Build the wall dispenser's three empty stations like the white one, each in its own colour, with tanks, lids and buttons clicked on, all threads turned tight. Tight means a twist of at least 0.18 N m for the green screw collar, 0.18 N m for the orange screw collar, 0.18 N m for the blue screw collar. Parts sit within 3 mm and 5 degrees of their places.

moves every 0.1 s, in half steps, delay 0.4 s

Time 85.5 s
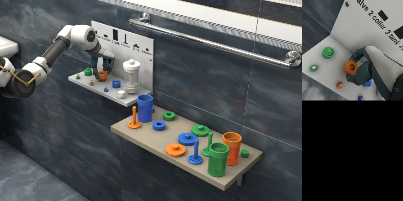C527 R454666631500600501565500576039t513520624i524573626m507574625r490543556l478542551e394640551

R496494501499582498500t499497500i500503500m500503500
R496494498497534500500t500495500i500505500m500504500
R495498496498468501500t501495500i500506500m500505500r500499502l500499501
R498498497498414501500i499504500r500497504l501498505
R499498496500384500500m500501500r501496505l500498504
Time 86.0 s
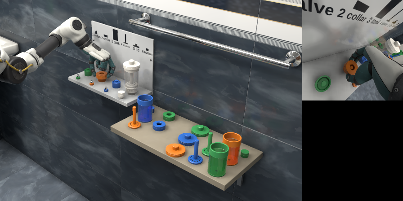C527 R454666632500600501599500486041t513519624i525574626m507576626r490543556l478542551e383635569

R500494497499378498500t501500500r500499506l501498506
R497496500500378500500t501500500r500500504
R497496500500378500500r500501503l501499504
R497496500503380500500r500500502
R497496500503384500500r500500502
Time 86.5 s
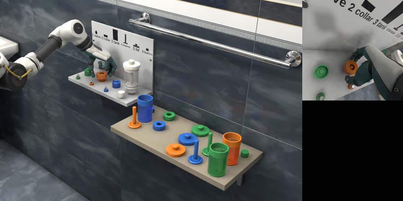C527 R454666631500600500597500525052t514514624i524580626m507581626r490540560l478540554e384639563

R497494500501384502500
R499494498501386502500
R500494500501396502500t500505500i500495500m500494500
R500494500501408502500
R497494500501420502500t500505500i500495500m500494500
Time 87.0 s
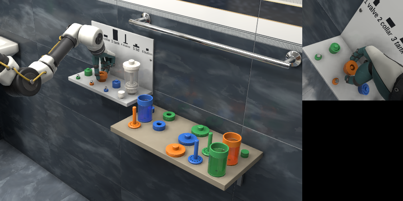C527 R454666631500600500519500598051t515514624i524580626m506580626r490540565l479539559e400638548

R496494498501432502500t500499500i500499500m500499500
R496494498500460500500t500504499i500498499m500498499
R496494498500492500500t501510499i500495499m500496499r500500497l500501498
R496496498500532500500t501515498i500493499m500494498l501500497
R496496498500558500500r500500497
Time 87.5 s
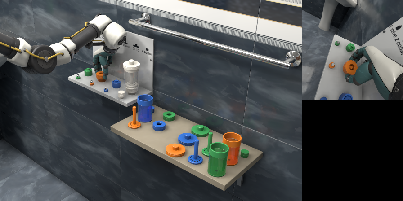C527 R454666631500600500447500585043t515517624i524575626m506575626r490540566l479539559e412622559

R496496498500574500500t501515497i499492499m500492498r500500497l501501497
R496496498500588500500t502515497r500500497l501500497
R494496499500602500500
R494496499499612498500t504514498m499492498r500500497l500500498
R496496501500616497500
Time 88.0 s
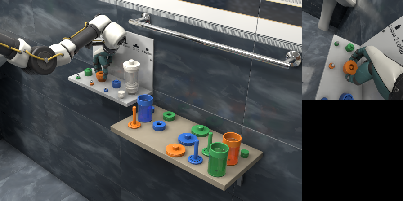C527 R454666631500600500449500586039t514519624i524573625m507573625r490540563l479539557e412623558

R496496501500616497500
R496496501500620500500r500501498l500501498
R496496501500620500500
R496498501499622498500
R494498502499622498500t502507499i500496499m500496499
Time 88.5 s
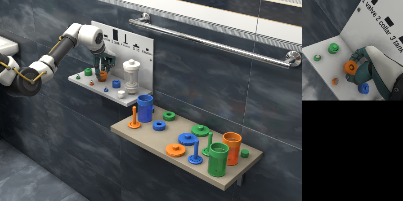C527 R454666631500600500541500591039t514519624i524573625m506573625r490540559l479540553e400638549

R494496502497624500500t499500500i500499500m500500501r500499501l500499501
R494496502497598500500t500498500i500502500m500502500
R496496501498554497500t500496500i500504500m500504500
Rt501494500i500506500m500505499r500500502l500500502
Rm500505499r500500503l501499502
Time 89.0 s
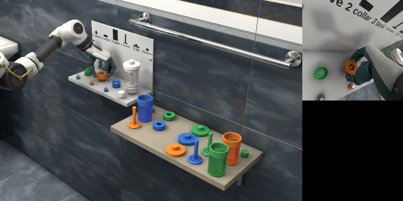C527 R454666631499600501599500512039t514519624i524574625m506573625r491541557l479541551e384639563

Rt501498500m500503500r500499504l501500505
Ri499500500m500501500r499501505
Rl500500503
Ri500499500r500501503l500500502
R500498500r500500502l500500502
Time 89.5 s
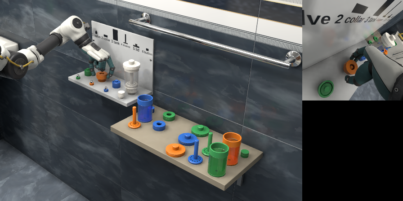C527 R454666632501600500597499477052t514513624i524580626m506580625r491540560l479539554e383633572

Rr500500502
Rl500500501
hold
hold
R497496500501454502500
